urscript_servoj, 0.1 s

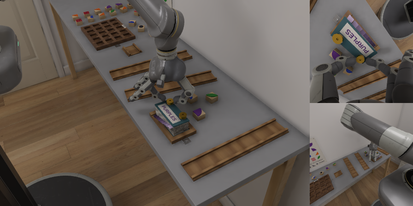R joints -29 67 -59 105 54 66 137, 574 -136 69, 0 0 -100, -78 63 0, 25, tips 0 -27 159, 30 122 160, 0 22 161, -30 126 155. Torso joints 886. Camera 297 -844 723, 23 72 -66, 93 -36 -7
servoj([-0.5105, 1.1728, -1.0369, 1.8318, 0.9444, 1.1505, 2.3967])
rq_move(214)
set_thumb([0.000, -0.027, 0.159])
set_index([0.030, 0.122, 0.160])
set_middle([0.000, 0.022, 0.161])
set_ring([-0.030, 0.126, 0.155])
set_torso([0.886])

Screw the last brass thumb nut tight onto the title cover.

servoj([-0.4477, 1.0963, -0.9431, 1.8284, 0.8813, 1.0574, 1.9801])
rq_move(204)
set_thumb([0.000, -0.028, 0.158])
set_index([0.030, 0.126, 0.157])
set_middle([0.000, 0.026, 0.160])
set_ring([-0.030, 0.125, 0.156])
